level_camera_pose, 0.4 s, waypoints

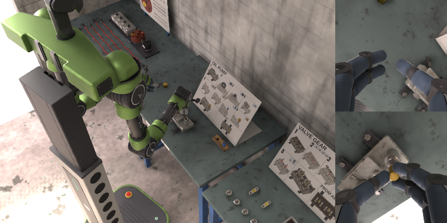R -22 1544 1353, 0 100 0, -8 0 -100, 2, tips 0 -10 145, 12 11 146, -12 8 146. L -195 1529 1545, 37 88 29, 91 -29 -29, 14, tips 0 16 145, 12 -15 147, -12 -15 147. Base. Camera 2517, -6 75 66, 100 8 0
R495886588500600500492500400002t500500500i500500500m500500500 L451882636537588529591471471014t500500500i500500500m500500500 B500500500

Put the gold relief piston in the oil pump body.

R496891588500600500492500400000t500507497i500491496m500496498 Lt500501500i500499500m500499500
